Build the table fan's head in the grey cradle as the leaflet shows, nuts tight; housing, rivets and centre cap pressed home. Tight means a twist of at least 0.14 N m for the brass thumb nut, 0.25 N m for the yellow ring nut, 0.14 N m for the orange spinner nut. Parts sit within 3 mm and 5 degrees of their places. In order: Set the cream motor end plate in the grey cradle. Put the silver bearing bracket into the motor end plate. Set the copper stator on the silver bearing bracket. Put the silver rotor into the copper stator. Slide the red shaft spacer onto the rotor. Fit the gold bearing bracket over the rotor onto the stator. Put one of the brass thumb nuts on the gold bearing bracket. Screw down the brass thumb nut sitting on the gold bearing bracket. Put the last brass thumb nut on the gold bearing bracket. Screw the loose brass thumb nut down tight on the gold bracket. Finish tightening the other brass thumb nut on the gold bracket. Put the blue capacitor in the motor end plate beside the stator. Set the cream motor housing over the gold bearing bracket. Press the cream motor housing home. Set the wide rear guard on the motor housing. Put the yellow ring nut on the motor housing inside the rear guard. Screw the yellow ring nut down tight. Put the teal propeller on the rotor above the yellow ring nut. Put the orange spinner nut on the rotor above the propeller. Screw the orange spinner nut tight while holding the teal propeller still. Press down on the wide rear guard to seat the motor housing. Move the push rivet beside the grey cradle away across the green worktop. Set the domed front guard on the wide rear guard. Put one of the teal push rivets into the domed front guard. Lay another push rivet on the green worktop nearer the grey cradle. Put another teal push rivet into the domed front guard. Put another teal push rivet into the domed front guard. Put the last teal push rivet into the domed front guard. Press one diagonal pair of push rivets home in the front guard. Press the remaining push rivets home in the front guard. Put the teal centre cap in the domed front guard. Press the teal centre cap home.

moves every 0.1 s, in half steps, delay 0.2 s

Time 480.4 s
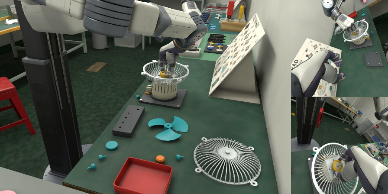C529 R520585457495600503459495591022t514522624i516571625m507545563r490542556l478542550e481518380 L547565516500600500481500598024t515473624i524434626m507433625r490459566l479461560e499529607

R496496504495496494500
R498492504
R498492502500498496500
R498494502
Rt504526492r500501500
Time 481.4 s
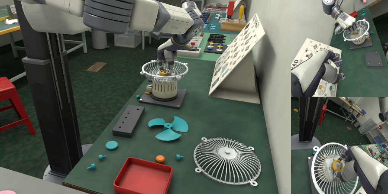C529 R519584458500600500456500590021t516522624i516571625m507545563r490543556l478542550e481516379 L547565516500600500481500598024t515473624i524434626m507433625r490459566l479461560e499529607

R500498500
R500498500500502502500
R500502500e500496500
R500504500e500498500
R500504500e500500500
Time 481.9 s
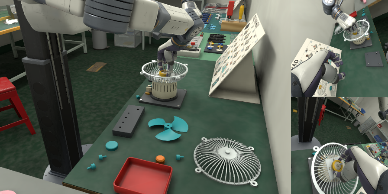C529 R519585458498600499458500591021t516522624i516571625m507545563r490543556l478542550e481516379 L547565516500600500481500598024t515473624i524434626m507433625r490459566l479461560e499529607

R500506500e500500500
R500508500
R498510498
R498510498
R500496498
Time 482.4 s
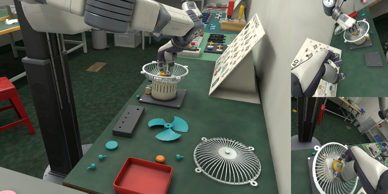C529 R519586458498600500458500591021t515522624i516572625m507545563r490543556l478542550e481516380 L547565517500600499481500598024t515473624i524434626m507433625r490459566l479461560e499529607

R498496496
hold
hold
hold
hold
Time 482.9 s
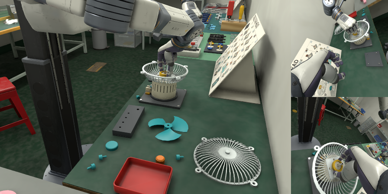C529 R519586458498600499458500591021t515522624i516572625m507545563r490543556l478542550e481516380 L547565517500600500481500598024t515473624i524434626m507433625r490459566l479461560e499529607

R498498498
hold
R500496498
R500494498
R500494498
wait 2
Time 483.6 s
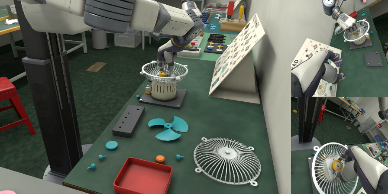C529 R519585458498600499458500591021t516522624i516572625m507545563r490543556l478542550e481516380 L547565517500600500481500598024t515473624i524434626m507433625r490459566l479461560e499529607

hold
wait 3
R500496500
hold
hold
hold
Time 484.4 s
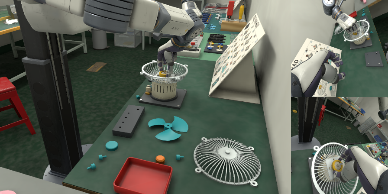C529 R519585457498600500458500591021t516522624i516572625m507545563r490543556l478542550e481516380 L547565516500600500481500598024t515473624i524434626m507433625r490459566l479461560e499529607

hold
R500496500500498500500
R502496502
R502496502500496500500
R500496502
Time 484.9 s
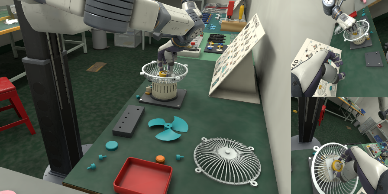C529 R519585457498600500457500590021t516522624i516572625m507545563r490543556l478542550e481516380 L547565516500600500481500598024t515473624i524434626m507433625r490459566l479461560e499529607

hold
hold
hold
hold
hold
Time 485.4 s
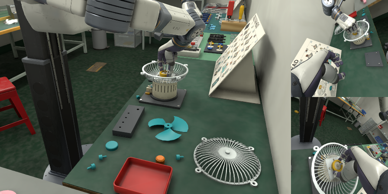C529 R519585458498600499456500590021t516522624i516572625m507545563r490543556l478542550e481516380 L547565516500600500481500598024t515473624i524434626m507433625r490459566l479461560e499529607

hold
hold
hold
hold
R498496500
hold
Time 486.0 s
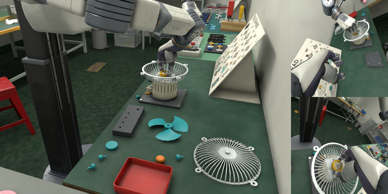C529 R519585458498600499456500590021t516522624i516572625m507545563r490543556l478542550e481516380 L547565516500600500481500598024t515473624i524434626m507433625r490459566l479461560e499529607

R498496502
hold
hold
hold
hold
R498498500
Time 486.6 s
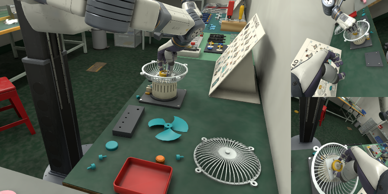C529 R519585458498600499456500590021t516522624i516572625m507545563r490543556l478542550e481516380 L547565516500600500481500598024t515473624i524434626m507433625r490459566l479461560e499529607

hold
R500500500
R500500500
R500502500t502525493
R500504500
R500506500
R498504500
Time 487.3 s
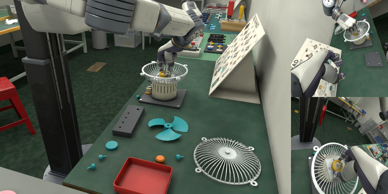C529 R519586458498600499456500590021t516522624i516572625m507545563r490543556l478542550e481517380 L547565516500600500481500598024t515473624i524434626m507433625r490459566l479461560e499529607

R498504500
hold
hold
R498506500500500498500
R498508500500504496500t502524494i502476492
R498508500500524498500t502523494i502477493
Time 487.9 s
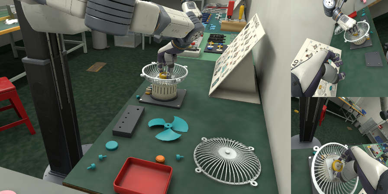C529 R519587458498600500456500590021t516522624i516571625m507545563r490543556l478542550e481518380 L547565516500600500481500598024t515473624i524434626m507433625r490459566l479461560e499529607

R498508498500548498500t502522494e475488468
R500506498500562500500i503480494e473480467
R500506498500566500500t503522495
R500506498500566500500
R500506498500564500500i502480495e486462483
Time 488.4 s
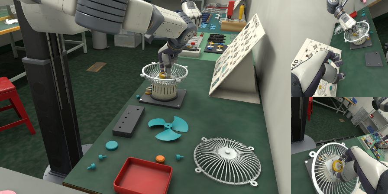C529 R519587458500600499482501598022t514521624i515570625m507545563r490543556l478542550e477515375 L547565516500600499481501598024t515473624i524434626m507433625r490459566l479461560e499529607

R500506496500562498500t504521495
R502508496500560498500t507521495i501481495
R506506495502542500500t512521496
R508506495502522500500t515522496
Rt519522496
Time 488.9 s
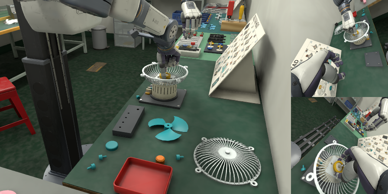C529 R518587458500600499535501594022t507521624i517570625m507545563r490543556l478542550e474505371 L546564517500600499481501598024t515473624i524434626m507433625r490459566l479461560e499530607

hold
hold
R509506493498488500500e500512498
R509504491498472500500e502522502
R509504491500464500500t518523495e500528500
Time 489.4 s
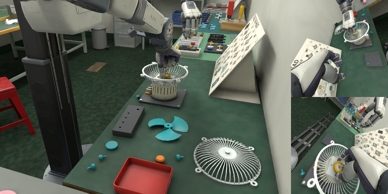C529 R518587458500600500541500591022t506520624i518569625m507545563r490543556l478542550e474504371 L547565517500600499481500598024t515473624i524434626m507433625r490459566l479461560e499530607

R507504493500466498500t511517497i500486496e502530504
R506504495500478498500t501505499i500495499e500516500
Rt494498500i501500500
Rt493496499i501502500
Rt494494499i501503500
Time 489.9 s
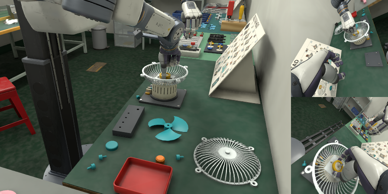C529 R519587458500600499515501599022t516521624i517571625m507545563r490543556l478542550e474509372 L547565517500600499481501598024t515473624i524434626m507433625r490459566l479461560e499529607

Rt500494500i500506500m500499505r500498503l500498504
Rt503497500i498507500m500499506r500499503l500499503
Rt504500501i497507500m500500506r500498506l501498506
Rt503501500i497506500m499500506r500499503l501499502
R500500502t502501500i497504500m499500505r500500502l501498503
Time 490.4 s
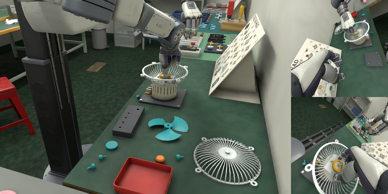C529 R519588457500600499515500599031t511514624i518576625m507544567r490542558l478540553e474509371 L547565516500600500481500598024t515473624i524434626m507433625r490459566l479461560e499530607

R500496502m500499504r500500502l501499503
Rt501500500
Ri501498500m500500501r500500502
Ri501497500r500500502l500500501
Ri501496500
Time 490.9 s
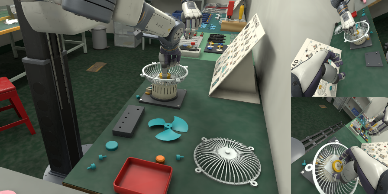C529 R519587457500600499515501599033t514515624i514582625m506543573r490541563l479538558e474509372 L547565517500600500481500598024t515473624i524434626m507433625r490459566l479461560e499530607

Rl500501501
Rt501503500i501497500r500499501
R500498500t501509499i501492499m500500498r500499499l500501499
R500496500502482502500t500501500i500499500m500500501r500499501l500500501
R500498500502452502500i500502500m500500501
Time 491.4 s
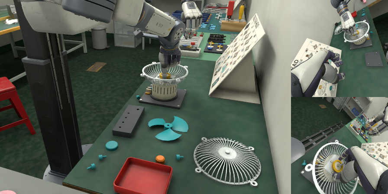C529 R519587457500600499515501599030t515516624i515577625m506544574r490541565l479539559e474509372 L547565517500600500481500598024t515473624i524434626m507433625r490459566l479461560e499530607

R500500502502428502500t499495501l500500501
R502500502500420500500t500498500e539528544
R502500502500418500500t500499500
R500500502500418500500
R498500502500436500500e537506549
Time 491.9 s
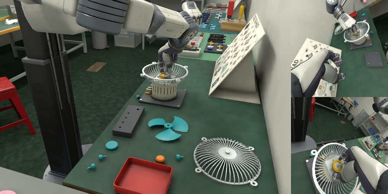C529 R519587457500600500466500594030t515516624i515578625m506544574r490540566l479539560e478516376 L547565516500600500481500598024t515473624i524434626m507433625r490459566l479461560e499529607

R500500500500468500500
hold
hold
R500500500500500500500
Rt500505500i500495500
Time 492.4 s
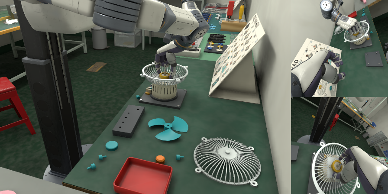C529 R519587458500600501435499576030t515516624i515578625m506544574r490540566l478539560e485517385 L547565517500600500481500598024t515473624i524434626m507433625r490459566l479461560e499529607

hold
Rt500505500
Rt500501500i500496500
Rt500499500i500496500
Rt500499500i499500500
Rt500507499i500495499m500500499r500500499l500500499
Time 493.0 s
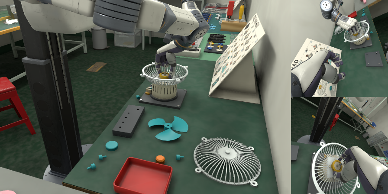C529 R519587458500600501434499576024t515519624i515573625m506544574r490540566l478539560e485517385 L547565516500600500481500598024t515473624i524434626m507433625r490459566l479461560e499529607

Rt501514498i501488498m500500497r500500497l501500497
Rt501518496i502484496
Ri502484496m500500497r500500497
Rt502518496i502483496m500500497r500500497l501500497
R500502500m500500497
R500502500500518500500m500500497r500500497
R500502500500548500500m500500497r500500497l500500498
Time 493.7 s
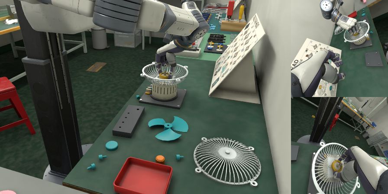C529 R519587458500600501434499576022t515521624i515571625m506544570r490540562l479539556e485517385 L547565517500600500481500598024t515473624i524434626m507433625r490459566l479461560e499529607

R500502498500574500500e461490448
R500502498500584500500m500500497r500501498l500500498
R500502498500584500500e461472454
R500502500500584500500m500500497r499501498l500501498
R500502500500578500500e480450476
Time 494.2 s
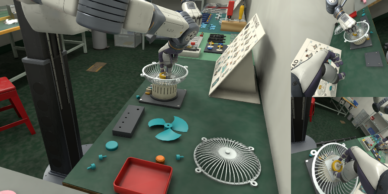C529 R519587458500600500480500598021t514521624i515571625m506544566r491540558l479539553e478516377 L547565516500600499481500598024t515473624i524434626m507433625r490459566l479461560e499530607

R498502500500564500500e495434492 Le500500500
R500504498500554500500t504518496m500501499r500502499l500501499
R500504498500550500500e500456502
R500504498500552500500e493494495
R500504500498554500500t506518496r500501500l500501500
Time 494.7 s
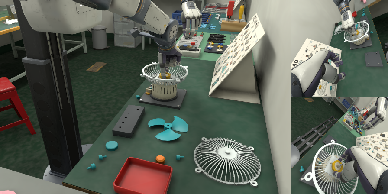C529 R519587458500600501538499593022t513521624i516571625m506544563r490542556l478541551e474502372 L547565517500600500481500598024t515473624i524434626m507433625r490459566l479461560e499529607

R500504500498556500500
R500502500498566500500
R500502500498578500500
R502502500498586500500
R502502502500588498500e521562530
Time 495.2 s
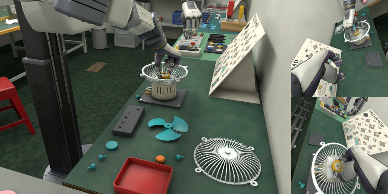C529 R519587457499600501578500562022t515521624i515571625m506545563r490543556l478542551e471509369 L547565516500600500481500598024t515473624i524434626m507433625r490459566l479461560e499529607

R502500502500586498500
R502500502498586500500
R502500502498586500500e544544564
R500500502498586500500
R500502502498586500500
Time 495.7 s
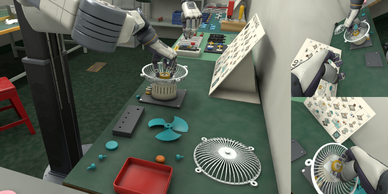C529 R519587457500600502600501493022t515521624i515571625m506545563r490543556l478542551e476525376 L547565516500600500481500598024t515473624i524434626m507433625r490459566l479461560e499529607

R500502500498580502500e537532569
R500502500498552502500
R500502500496522502500
R500500500498506502500
hold
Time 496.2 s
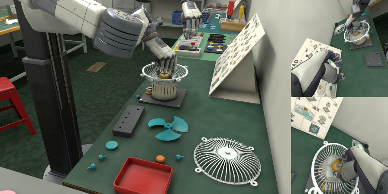C529 R519587457501600501579500438022t514521624i515571625m506545563r490543556l478542551e484533391 L547565517500600500481500598024t515473624i524434626m507433625r490459566l479461560e499529607

hold
Rt502509499i501492499
Rt499500500i500500501
Rt500498500i500502500
Rt500496500i500504500
Rt500496500
Ri500503500
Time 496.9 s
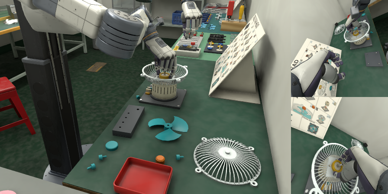C529 R519587457500600501578500437024t514520624i515573626m506545563r490543556l478542551e484533391 L547565516500600500481500598024t515473624i524434626m507433625r490459566l479461560e499529607

R500500500t500498500m500499505r500499504l500500502
Rm500499506l501498505
Ri500501500m500500507r500497504l501497505e504490502
R500498500m500500506r500499505l501498505e508480501
R502498500500478500500m500500505r500499505l500500503e505460485
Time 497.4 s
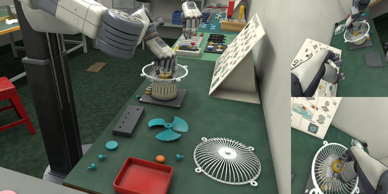C529 R519587457500600501578501437030t514516624i515577626m506544567r490542559l478541553e485533392 L547565517500600500481500598024t515473624i524434626m507433625r490459566l479461560e499529607

R500498500500438500500l500500503
R500498498500408500500m500500502
R498500498500398500500r500500502
R498500498500394500500r500500501
R498500500502394500500e449446435
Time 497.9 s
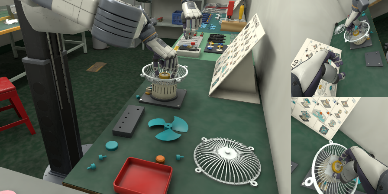C529 R519587458500600500595501468030t514515624i515577626m506544573r490540565l478539559e482524384 L547565517500600499481501598024t515473624i524434626m507433625r490459566l479461560e499529607

R500500502502394500500
R500500500502396500500e482420476
R502498500502408500500
R504496498502432500500
R502498500502452500500
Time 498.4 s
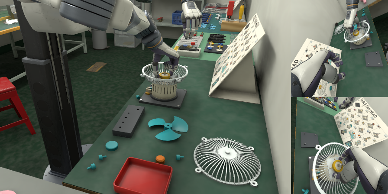C529 R518587458499600499582501557030t515515624i515577626m506544574r490540566l478539559e473510370 L547565516500600499481500598024t515473624i524434626m507433625r490459566l479461560e499529607

R500500500502460500500
R502500500502462500500e516456524
R504500500500462500500e504504504
R502500502500454500500e488564477
R498500500500446500500e481600470
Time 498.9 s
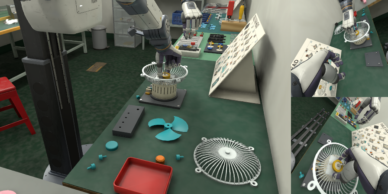C529 R519587458500600500548500588030t515515624i515577626m506544574r490540566l478539559e477492376 L547565517500600500481500598024t515473624i524434626m507433625r490459566l479461560e499529607

R498500498502440500500e482604480
R498500500500432500500
R500500502500416500500
R500500504500402500500
R500500502500394500500e553524565
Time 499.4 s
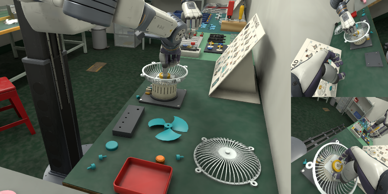C529 R519587457500600500502500600030t515515624i515577626m506544574r490540566l478539559e475512372 L547565516500600500481500598024t515473624i524434626m507433625r490459566l479461560e499529607

R500500500500412500500
R502500500500452500500
R500502500498484500500
hold
R500500498
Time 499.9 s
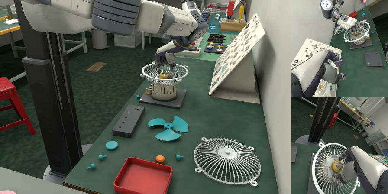C529 R519587458500600501435499576030t515515624i515577626m506544574r490540566l478539559e484518384 L547565517500600500481500598024t515473624i524434626m507433625r490459566l479461560e499529607

hold
Rt500505500i500495500
hold
Rt500505500i500495500
Rt500504500i500494500
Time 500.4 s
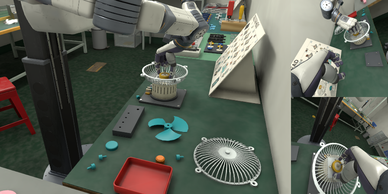C529 R519587458500600500434500575027t515517624i515575626m506544574r490540566l478539559e485518385 L547565517500600500481500598024t515473624i524434626m507433625r490459566l479461560e499529607

Rt501505499i501494499
Rt501511498i501488497m500500497r500500497l501500498
Rt502517496i502482495
Ri502483496m500500497r500500497l501500497
Rt501517496i502482496m500500497r500500497
R500502500t501514497i502485497m500500497r500500497l500500498
R500504500500514500500t500509499i501490499m500500497r500500497l500500498
R500502500500546500500t500507499i501492499m500500497r500500497l500501498e479496470
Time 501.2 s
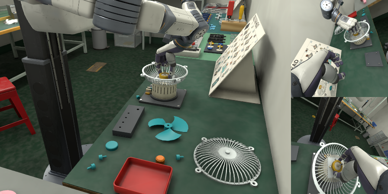C529 R519587458500600500434500576022t515521624i515572625m506544570r490540562l479539556e485518385 L547565517500600500481500598024t515473624i524434626m507433625r490459566l479461560e499529607

R500502498500572500500t501508499i501491499m500500497l500501498
R500502498500584500500t502511498i501490498m500500497r500501497l500501498e459484448
R500502498502584500500t502512498i501488497m500500497l500501498
R500502498502584500500t503514498i502486497m500501498l500501498e466466461
R500502500502578500500t503515497i502484496m500501498r499501499
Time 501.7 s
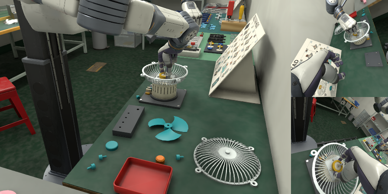C529 R519587458500600500478500598023t514520624i515572626m506544565r490541558l479541553e479516377 L547565516500600499481501598024t515473624i524434626m507433625r490459566l479461560e499529607

R500502500500566500500t503517497i502482496l500501499e495438488
R502502500500554500500i501483496r499501499
R504502498500548498500t507518497r500502499e512428515
R502502500500494500500t510518497e502508500
Rt512518497
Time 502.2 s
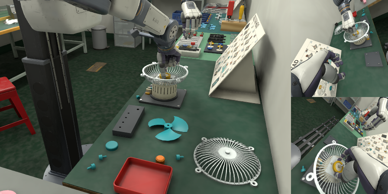C529 R518587458499600501535500593023t508520624i518571625m506545563r490542556l478542551e474505371 L547565517500600500481500598024t515473624i524434626m507433625r490459566l479461560e499529607

hold
hold
R502502500
hold
R502500500502492500500t508518496i499486496
